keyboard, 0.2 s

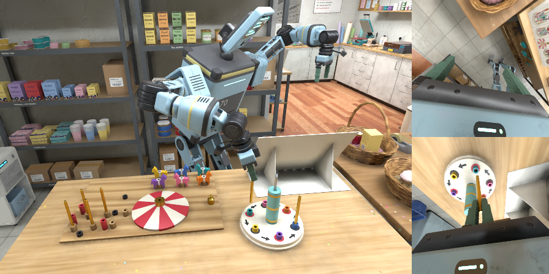R 154 527 769, 33 94 3, -7 -1 100, 9. L 622 347 1430, 0 100 0, -69 0 -72, 110. Base. Camera 727, -1 44 90, 100 2 0

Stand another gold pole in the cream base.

R> d46 f4 w3 x9
